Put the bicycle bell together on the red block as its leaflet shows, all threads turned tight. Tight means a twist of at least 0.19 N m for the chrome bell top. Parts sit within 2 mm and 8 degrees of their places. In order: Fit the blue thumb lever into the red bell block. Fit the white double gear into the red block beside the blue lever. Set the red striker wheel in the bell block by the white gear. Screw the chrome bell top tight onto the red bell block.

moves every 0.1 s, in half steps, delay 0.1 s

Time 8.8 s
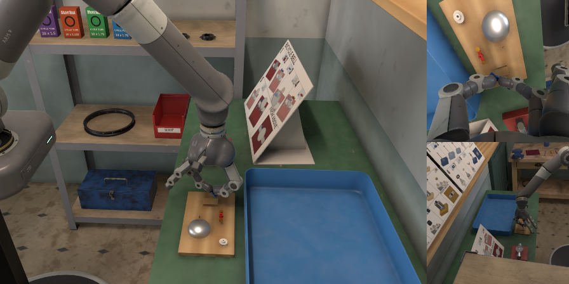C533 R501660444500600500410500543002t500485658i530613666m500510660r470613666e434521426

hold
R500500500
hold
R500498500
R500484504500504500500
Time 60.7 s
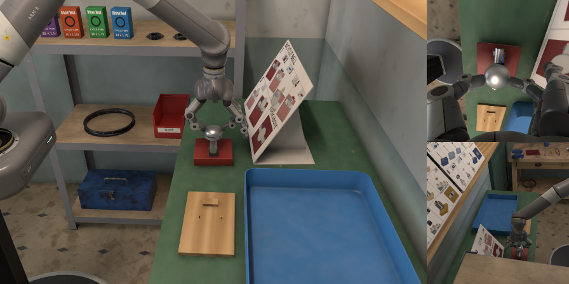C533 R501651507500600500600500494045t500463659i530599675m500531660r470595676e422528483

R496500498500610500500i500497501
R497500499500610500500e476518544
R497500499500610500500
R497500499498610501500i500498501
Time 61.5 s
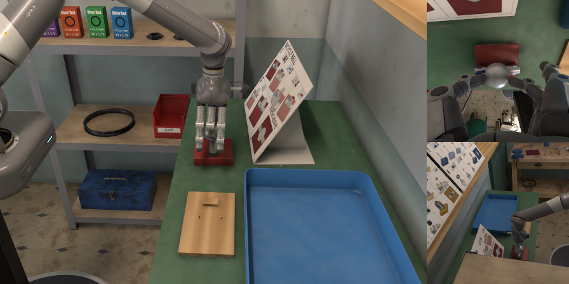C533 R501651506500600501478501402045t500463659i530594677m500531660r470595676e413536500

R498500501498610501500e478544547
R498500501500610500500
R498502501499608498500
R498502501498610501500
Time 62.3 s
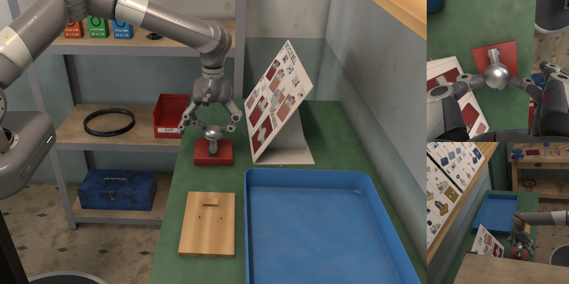C533 R501651507500600500406500533044t500463659i530594677m500531660r470595676e405556517

R500500500500530500500t500498504m500502500
Rt500497505m500504500
R501500497500500500500t500497505
hold
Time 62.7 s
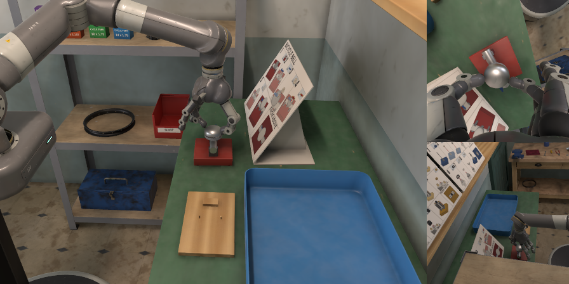C533 R501651507500600500414500551049t500460663i530594677m500533660r470595676e404564521

Rt500500501i500510495m500504504r500510495
R500500500500498500500t500502497i500517491r500517491e501506502
R499496498500490500500i500523486r500519489e500512504
R499492498500478500500t500501498i500519487r500516489e499512506
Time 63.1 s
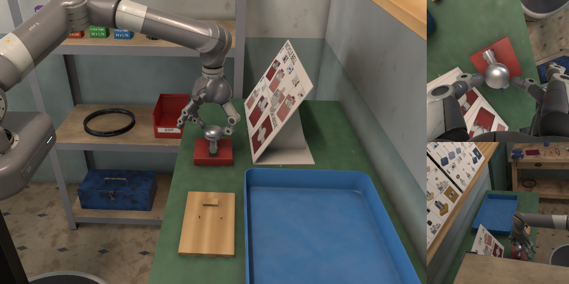C533 R501651507500600500413500550054t500460664i530606671m500537664r470607670e404564521

R500492500500460500500i500512491r500511491e501492497
R500492500500442500500t500499500i500507494r500510492e505462485
R501494497500418500500i500504496e507442474
R501498497500400500500
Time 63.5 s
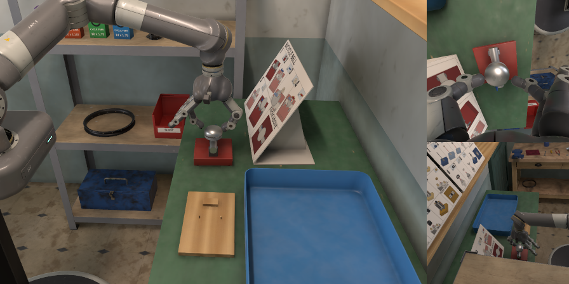C533 R501649507500600500401500514054t500461663i530622659m500538664r470622659e404562520

R501500497500392500500i500504496r500501499
R500498500500390500500
R499498498500390500500i500505496
R500498500500390500500i500505496r500502498
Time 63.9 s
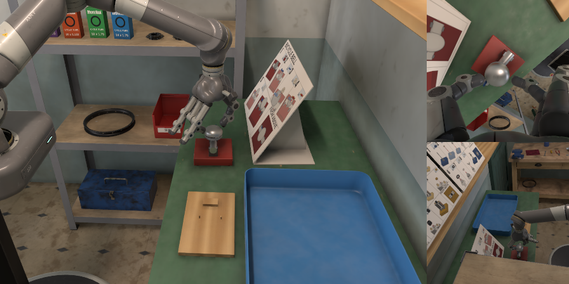C533 R501649507500600500424500435054t500460662i530621660m500538664r470623659e407549512

R502500499500390500500
R502500499500390500500i500501499e515464464
R502498499500392500500i500501499
R500498500500392500500
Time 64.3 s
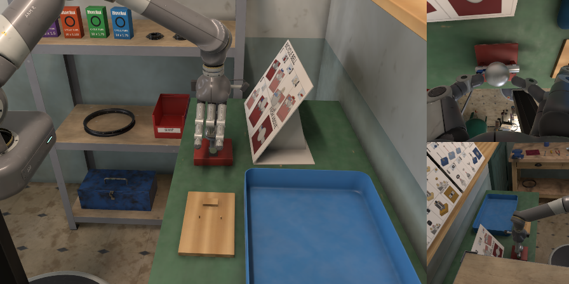C533 R501649507500600500500500400054t500460663i530624658m500538664r470623659e411539504

R500498500500390500500
R500500500500390500500
R500500500500392500500e517478463
R500498500501392502500
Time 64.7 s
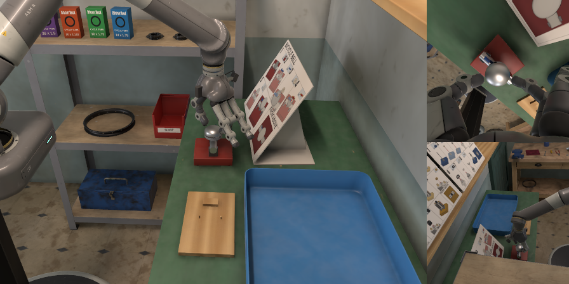C533 R501649507500600500576500434054t500460663i530624658m500538664r470623659e415532495

R500498500501390502500
R500500500500390500500
R501500502500392500500
R499500503500392500500e516490469
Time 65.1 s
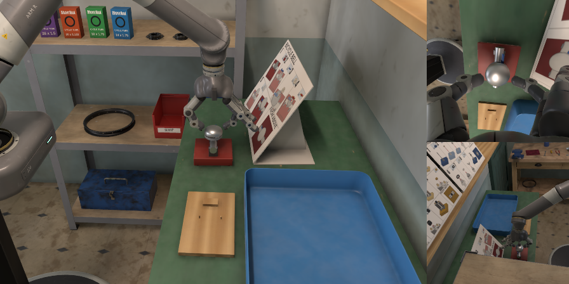C533 R501649507500600500599500514054t500460663i530624658m500538664r470623659e420528486

R500498500500390500500
R497500499500390500500
R500500500500390500500
R500500500501392502500e517494470
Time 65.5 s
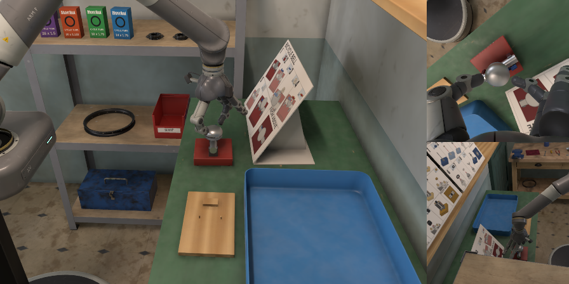C533 R501649507500600500554500584054t500460663i530624658m500538664r470623659e424525478

R499500498501392502500
R497500499500390500500
R499500498500390500500
R500500500500392500500
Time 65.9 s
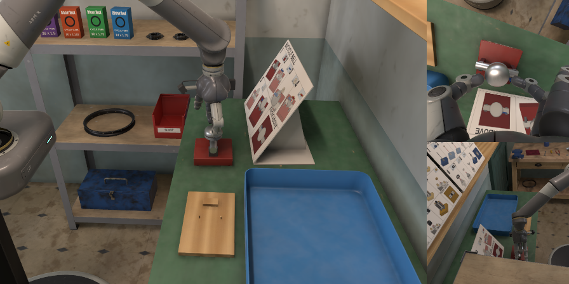C533 R501649507500600500471500596054t500460663i530624658m500538664r470623659e427524471

R500500500500392500500
R499500498500394500500e511500476
R499500498500412500500
R500502500500432500500
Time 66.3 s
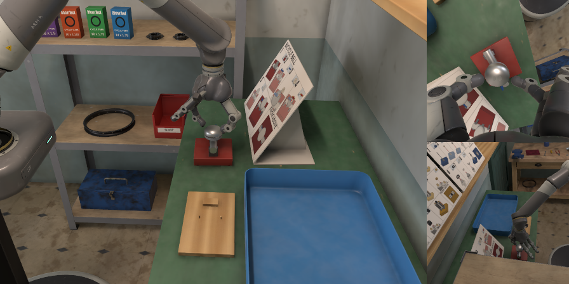C533 R501649507500600500410500544054t500460663i530624658m500538664r470623659e431524464

R500504500500452500500
R499506498500470500500t500502497i500501499m500498497r500502498
R498506501500486500500t500502499m500496499r500501499
R500506500t500502498m500497496r500502498
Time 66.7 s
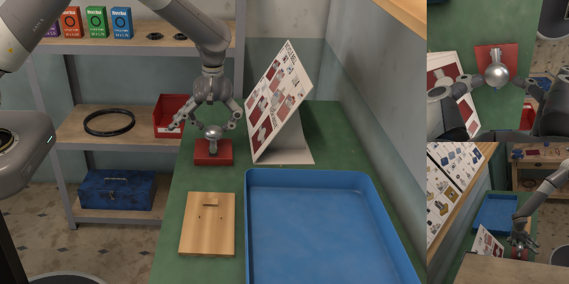C533 R500650507500600500401500512052t500461661i530623658m500536663r470622659e433525461

Rt500504497m500495498
R501502497
Rt500503498m500496499
Rt500498502m500494500
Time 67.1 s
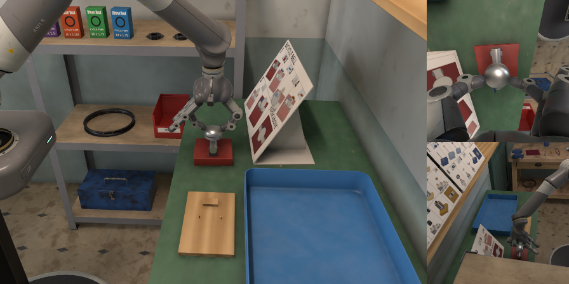C533 R501651507500600500401500511044t500464658i530623659m500532661r470622660e433525461

Rt500499502m500497499
Rt500504500i500499501m500491496r500499500
R500502500500502500500t500509498i500495504m500487494r500496503
R500502500500516500500t500510497i500492507m500485493r500493506
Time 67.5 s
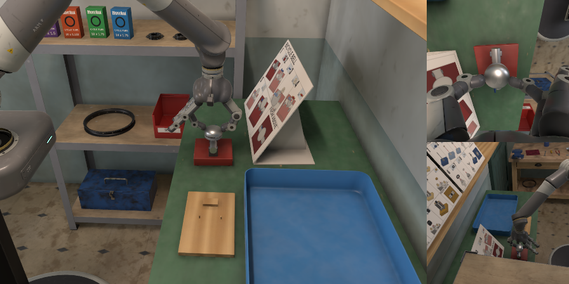C533 R500651507500600500401500512045t500463660i530622660m500531661r470619662e433525461

R500500500500532500500t500510496i500491507r500494504
R501502502501554502500t500510495i500492506m500484493r500495503
R501502502501574502500i500492505r500496503
R501500502500592500500i500494504r500492505
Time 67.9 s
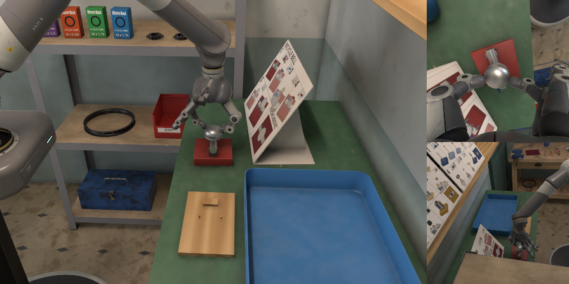C533 R501651507500600500410500543045t500463659i530612667m500531661r470610668e432525463

R501500502500606500500i500494504e482500535
R500500500500610500500i500493504r500497502
R502500499500610500500i500496502r500497501
R502500499500610500500
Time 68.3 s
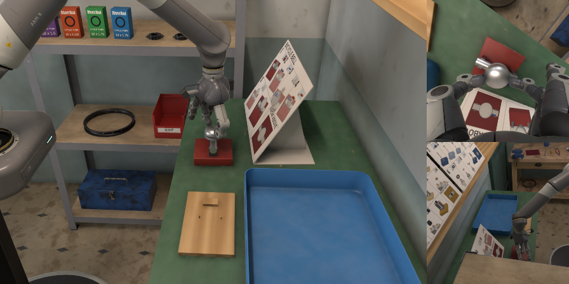C533 R501651507500600500470500595045t500463659i530603673m500531661r470605672e429525470

R502500499500610500500i500497501m500484494r500498501
R502500499500610500500i500496502r500496502e481506538
R501500497500610500500i500495502r500495502
R499500498500610500500i500495502r500496502
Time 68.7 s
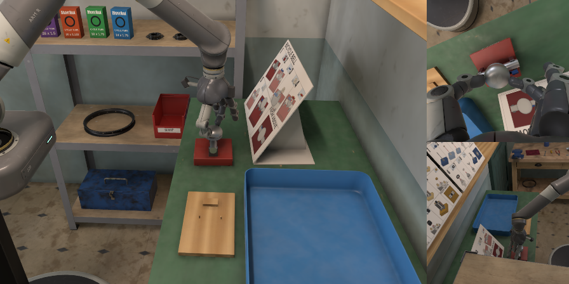C533 R501651507500600500552500585045t500463659i530600674m500531661r470600674e425526477

R499500498498610501500r500497501
R499500498498610501500i500497501r500497501
R499502498500610500500e478514540
R499502498500610500500
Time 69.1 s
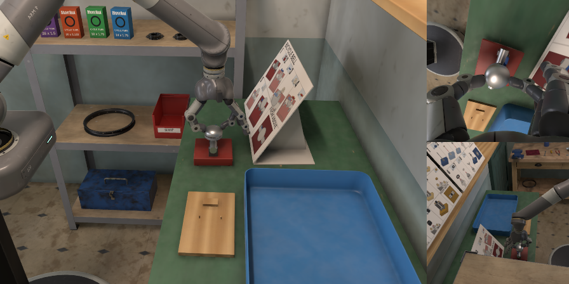C533 R501651507500600500599500515044t500464659i530595676m500531661r470595676e421528484

R499502498498610501500
R499500498498610501500
R497500499500610500500
R497502499500610500500e477526543
